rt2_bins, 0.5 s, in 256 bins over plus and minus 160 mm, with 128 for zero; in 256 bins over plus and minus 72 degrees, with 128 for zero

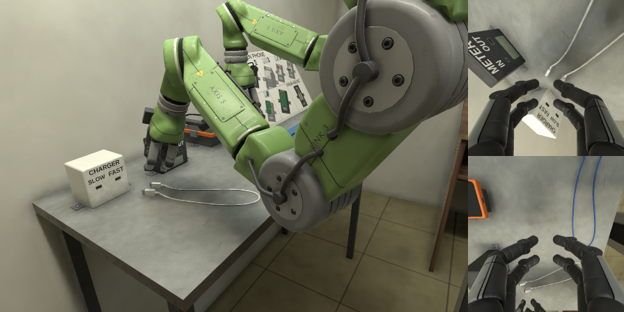R 474 -141 123, 0 3 -100, -100 0 0, 23, tips 18 -19 146, 18 19 147, -18 19 147, -18 -19 147. L 543 93 85, 52 -1 -85, -66 63 -41, 22, tips 18 19 147, 18 -19 146, -18 -21 147, -18 21 147. Base. Camera 26 495 343, 55 -74 -38, -82 -57 -5

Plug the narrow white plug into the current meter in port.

0 125 120 127 127 127 128 208 128 128 128 128 128 128 128 128 128 128 128 128 164 126 111 129 177 88 215 128 127 128 128 129 128 128 128 128 128 127 128 128 128 128
